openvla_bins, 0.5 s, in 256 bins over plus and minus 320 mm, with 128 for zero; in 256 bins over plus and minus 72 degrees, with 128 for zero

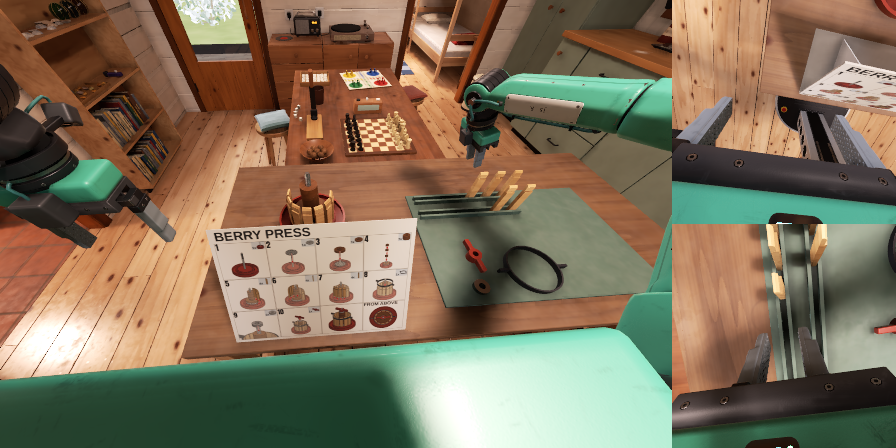R 425 -200 690, 33 55 77, 14 78 -62, 32. L -320 18 341, 0 62 79, 100 -7 5, 110. Base. Camera 617, 0 -61 -79

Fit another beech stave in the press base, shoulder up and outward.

152 130 138 128 131 132 73 128 128 128 128 128 128 255 128 128 128
